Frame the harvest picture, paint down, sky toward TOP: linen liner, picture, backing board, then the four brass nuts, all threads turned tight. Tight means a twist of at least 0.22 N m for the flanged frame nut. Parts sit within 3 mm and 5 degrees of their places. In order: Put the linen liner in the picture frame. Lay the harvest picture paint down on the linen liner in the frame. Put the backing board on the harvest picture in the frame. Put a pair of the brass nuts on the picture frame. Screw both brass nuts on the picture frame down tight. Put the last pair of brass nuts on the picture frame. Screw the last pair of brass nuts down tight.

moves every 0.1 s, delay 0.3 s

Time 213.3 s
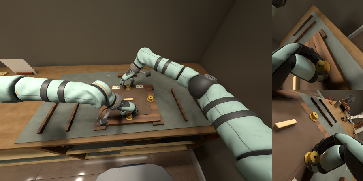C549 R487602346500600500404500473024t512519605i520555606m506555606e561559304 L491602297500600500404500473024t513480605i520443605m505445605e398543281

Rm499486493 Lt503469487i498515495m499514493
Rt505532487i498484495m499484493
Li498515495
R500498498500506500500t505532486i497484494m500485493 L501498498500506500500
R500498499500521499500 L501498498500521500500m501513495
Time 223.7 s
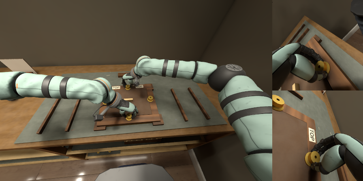C549 R487602346500600500414500551017t505524603i521554605m505554604e573547303 L491602296500600500400500494020t512478604i520445606m505445605e399540281

R499497497500499500500t507511497i496493498m499495498 Lt501492498i500505499m500503499
R499497497500497500500t499499500i498501500m499500500 Lt499500500i500499500m500499500
R499497497500495500500t499499500i499501500m499501500 Lt500501500m500499500
R500497497500493500500t500498500i499502500m500502500 Lt500502500i499498500m500498500
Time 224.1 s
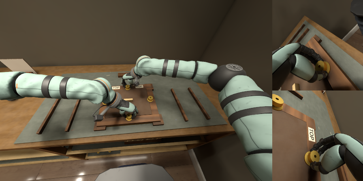C549 R487602346500600500414500551017t507524603i524554605m506554604e573547303 L491602296500600500400500494020t513478604i520445606m505445605e399540281

R500498498500488500500t501498500i499502500m500502500 Lt500502500i499498500m500498500
R500499499500482500500t501496500i499505500m500504500 Lt500504500i499495500m500496500
R500499499500471499500t505492501i499508500m500509500 Lt500506500i500492500m500493500
R500499499500462500500t506493501i499507500m501508500 Lt500504500i500494499m500495500
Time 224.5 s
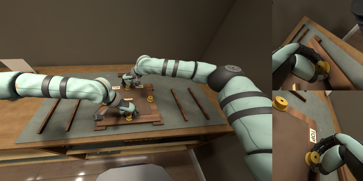C549 R487602346500600500410500544021t505522603i523556606m504556605e573548303 L491601296500600500400500494024t513480605i520443606m505443605e399540281

R500498498500471501500t505496501i499504500m501504501 Li500497499
R500498498500488501500t503499500m501500500
L501498498
Rt501501500 Li500501500
